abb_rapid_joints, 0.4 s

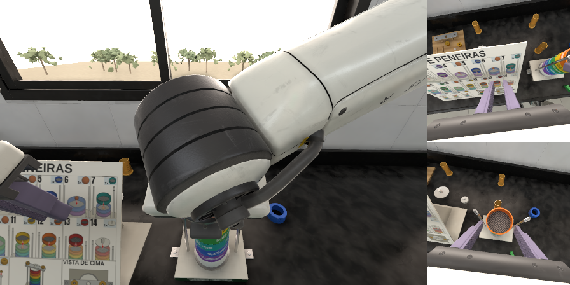R joints 137 15 -102 125 -79 79 115, 370 -39 1100, 49 -8 -87, -17 -99 -1, 89. L joints 119 64 -84 129 -78 95 58, 388 231 1129, 35 -6 -93, -16 -99 0, 25. Torso joints 379. Base. Head -9 30. Camera 159 -14 1374, 86 -13 -50, -15 -99 0
T_ROB_R: MoveAbsJ [136.9,14.8,-102.1,124.9,-79.0,78.8,115.1], vmax, fine, tool0;
T_ROB_R: g_MoveTo 89.2;
T_ROB_L: MoveAbsJ [118.7,63.7,-83.9,129.2,-77.5,94.9,57.8], vmax, fine, tool0;
T_ROB_L: g_MoveTo 24.7;
Set_torso [379.3];
Set_base [0.0,0.0,0.0];
Set_head [-8.7,29.8];

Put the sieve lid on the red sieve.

T_ROB_R: MoveAbsJ [137.1,14.1,-97.6,116.1,-75.6,79.9,99.5], vmax, fine, tool0;
T_ROB_L: MoveAbsJ [118.7,63.7,-84.0,129.3,-77.6,94.8,57.9], vmax, fine, tool0;
Set_head [-8.7,29.9];
